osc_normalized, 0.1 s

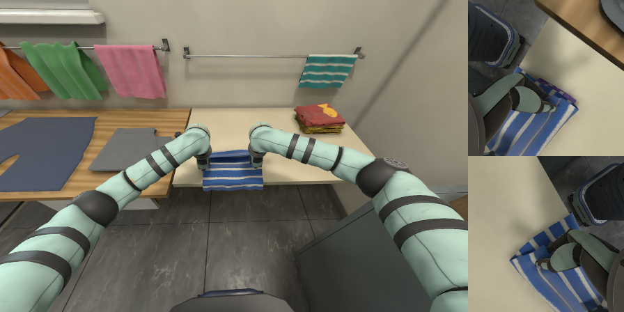R 637 -111 784, 80 11 -58, -58 -8 -81, 0, tips 14 33 105, 18 42 106, 3 37 105. L 637 83 784, 81 -12 -58, 57 -9 82, 0, tips 13 -33 106, 18 -41 105, 2 -40 106. Base. Head -3 34. Camera 205 -5 1271, 67 -4 -74, -5 -100 1

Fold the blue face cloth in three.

[-0.016, -0.002, -0.009, 0.000, 0.000, 0.000, 0.99, 0.000, 0.000, 0.000, 0.000, 0.000, 0.000, 0.000, 0.000, 0.000, -0.013, 0.000, -0.006, 0.000, 0.000, 0.000, 1.00, 0.000, 0.000, 0.000, 0.000, 0.000, 0.000, 0.000, 0.000, 0.000, 0.000, 0.000, 0.000, 0.000, 0.000]
